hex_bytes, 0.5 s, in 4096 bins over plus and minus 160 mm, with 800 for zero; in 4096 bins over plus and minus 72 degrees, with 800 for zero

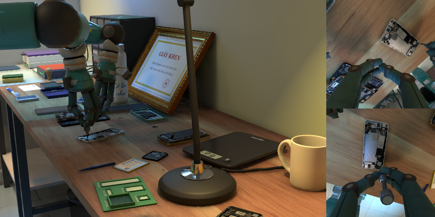R -218 330 1175, 10 99 0, 79 -8 -60, 3, tips 0 -10 144, 12 8 146, -12 12 145. L -202 335 1324, -20 95 -24, -33 -29 -90, 0, tips 0 4 145, 12 -4 146, -12 -5 146. Base. Camera 391, -1 25 97, 100 2 0

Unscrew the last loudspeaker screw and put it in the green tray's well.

7CB8167FD86B8801D5FFF800800800800800800800800800800800800800800800FFF800800800800800800800800800800800800
